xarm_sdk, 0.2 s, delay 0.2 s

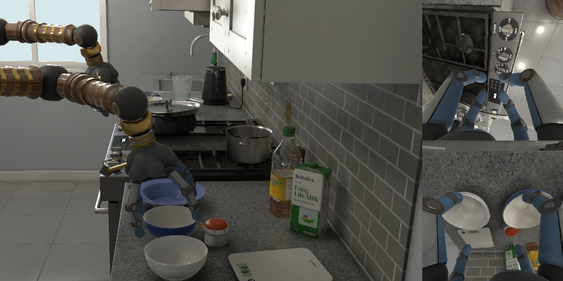R 662 -313 132, 30 -5 -95, 78 58 22, 174, tips 0 -97 178, 97 0 179, 0 96 179, -96 0 179. L 597 447 226, 30 12 -94, -70 -64 -31, 45, tips 0 33 179, 32 0 179, 0 -32 179, -32 0 179. Camera 435 -1496 659, 26 92 -28, 96 -27 3
right.set_servo_cartesian([662.1, -312.7, 132.4, 167.2, 12.4, 123.8])
right.set_gripper_position(756)
right.move_thumb(0.0, -96.9, 178.5)
right.move_index(96.9, -0.3, 178.9)
right.move_middle(-0.1, 96.5, 179.0)
right.move_ring(-96.0, 0.0, 179.2)
left.set_servo_cartesian([597.1, 447.0, 225.6, -161.8, -6.1, -49.7])
left.set_gripper_position(195)
left.move_thumb(0.0, 32.7, 178.7)
left.move_index(32.0, -0.2, 178.5)
left.move_middle(-0.2, -31.9, 178.6)
left.move_ring(-32.4, -0.2, 178.8)

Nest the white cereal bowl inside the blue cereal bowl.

right.set_servo_cartesian([665.8, -383.8, 117.8, 177.4, 2.9, 124.8])
right.set_gripper_position(757)
right.move_index(96.7, -0.5, 178.8)
right.move_middle(-0.1, 96.8, 178.9)
right.move_ring(-96.3, 0.0, 179.1)
left.set_servo_cartesian([596.9, 447.3, 225.7, -161.8, -6.1, -49.7])
left.move_thumb(0.0, 33.1, 178.9)
left.move_index(31.9, -0.3, 178.6)
left.move_middle(0.6, -31.9, 178.3)
left.move_ring(-32.5, -0.2, 178.8)
